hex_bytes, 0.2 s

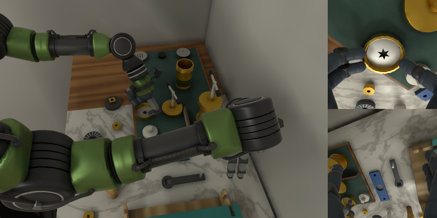R 177 553 338, 11 99 9, -7 10 -99, 126, tips 0 -75 146, 12 74 147, -12 74 147. L -59 686 557, 1 100 0, 69 -1 -73, 47, tips 0 33 130, 12 -31 131, -12 -31 131. Base. Camera 720, 1 78 63, 100 -1 0

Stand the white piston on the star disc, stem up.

80080080080080080000080080080080080080080080080080080B6CE800800800995800800800800800800800800800800800800
